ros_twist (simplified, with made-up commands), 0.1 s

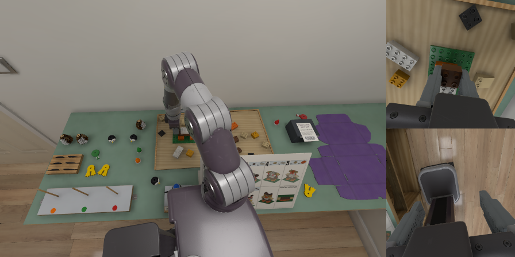R 306 -166 239, 0 0 -100, 0 -100 0, 94. L -57 585 85, 0 1 -100, 13 99 1, 31. Base. Head 81 57. Camera -48 72 868, 9 54 -84, 99 -16 0

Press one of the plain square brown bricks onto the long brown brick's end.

right_twist: {linear: {x: -0.004, y: -0.003, z: 0.000}, angular: {x: 0.00, y: 0.00, z: 0.00}}
right_gripper: {position: 0.094}
left_twist: {linear: {x: -0.003, y: -0.003, z: 0.001}, angular: {x: -0.04, y: 0.03, z: 0.05}}
left_gripper: {position: 0.021}
cmd_vel: {linear: {x: 0.000, y: 0.000}, angular: {z: 0.00}}
head: {pan: 0.00, tilt: 0.00}
